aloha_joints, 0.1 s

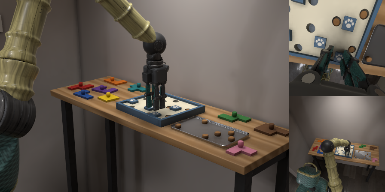R joints 153 -11 -16 116 25 -43 -17, 650 -290 65, 1 -1 -100, -20 -98 0, 32. Torso joints 480. Base. Camera -530 -1276 597, 71 63 -31, 66 -75 -1
[2.678, -0.196, -0.286, 2.020, 0.435, -0.755, -0.297, 0.28, 0.480, 0.000, 0.000, 0.000]

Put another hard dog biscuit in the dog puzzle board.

[2.633, -0.144, -0.348, 1.955, 0.411, -0.775, -0.337, 0.28, 0.480, 0.000, 0.000, 0.000]
